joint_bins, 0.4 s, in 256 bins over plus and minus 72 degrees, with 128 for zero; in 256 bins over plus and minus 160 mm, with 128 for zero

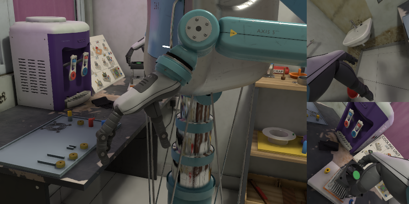R joints -47 11 83 85 85 -69 -63, -63 -633 874, -1 0 -100, 90 -43 -1, 75, tips 15 2 125, 24 91 125, 6 91 125. L joints -21 55 3 134 29 -64 38, 350 340 921, 0 0 -100, -100 0 0, 96, tips 15 12 123, 21 -106 124, 4 -106 125. Torso joints 381. Base. Camera 533 788 1163, -41 -86 -31, -90 43 2

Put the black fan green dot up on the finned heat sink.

128 128 128 127 128 128 128 159 128 128 128 128 128 128 128 128 128 128 128 128 128 128 128 128 255 128 128 128 128 128 128 128 128 128 128 128 128 128
